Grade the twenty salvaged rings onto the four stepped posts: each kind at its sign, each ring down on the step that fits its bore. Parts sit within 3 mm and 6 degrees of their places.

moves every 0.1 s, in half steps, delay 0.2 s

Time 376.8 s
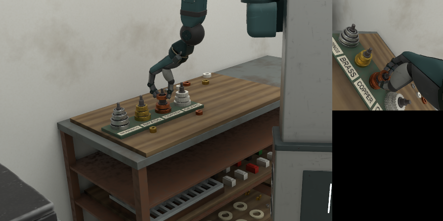C520 R491617603500600500415500552032t515523624i522570626m504570625e533478582

R500510500
R500510500
hold
hold
hold
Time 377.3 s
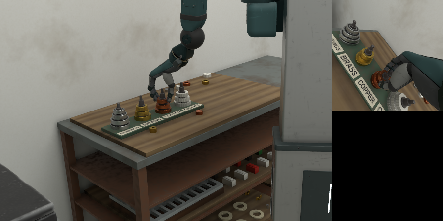C520 R491620603500600500415500552032t515523624i522570626m504570625e533481583

Rt501510498i499493498m501497499
Rt500503500i500497500m500499500
Rt500499500i500501500m500501500
Rt500497500i500503500m500503500
Rt500497500i500504500m500504500
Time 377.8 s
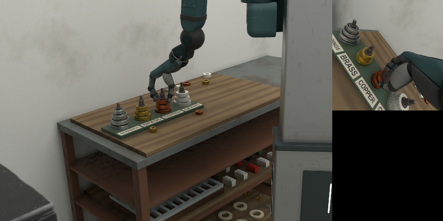C520 R491620603500600500415500552034t515521625i522571626m504570625e533481583

hold
Rt500499500i500502500m500502500
hold
Rt500496500i499504500m500505500
R502490501
R502476505500502500500t500501500i500498500m500499500
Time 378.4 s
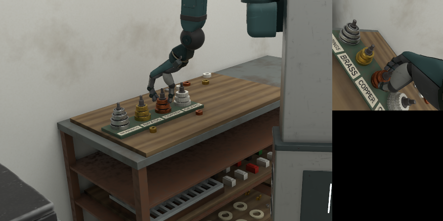C520 R491620603500600500415500552042t515518624i522576626m504575625e533481583

R507462523500506500500
R513456543500510500500
R521464567500514500500
R526476585500518500500
R529490599500520500500
